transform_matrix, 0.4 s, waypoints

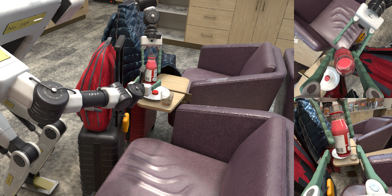R 602 292 767, -2 98 -18, 100 3 5, 90. L 601 323 813, 19 -37 -91, -89 -46 0, 54. Camera 958 -860 1361, -26 83 -49, 94 33 6
right matrix: -0.054 0.998 -0.018 0.602 0.182 0.028 0.983 0.292 0.982 0.050 -0.183 0.767; gripper: 0.090
left matrix: 0.421 -0.887 0.191 0.601 -0.807 -0.462 -0.368 0.323 0.415 0.001 -0.910 0.813; gripper: 0.054

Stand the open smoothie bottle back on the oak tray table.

right matrix: -0.055 0.998 -0.020 0.602 0.181 0.030 0.983 0.260 0.982 0.050 -0.183 0.767
left matrix: 0.491 -0.845 0.211 0.608 -0.777 -0.535 -0.331 0.412 0.393 -0.001 -0.920 0.792; gripper: 0.045
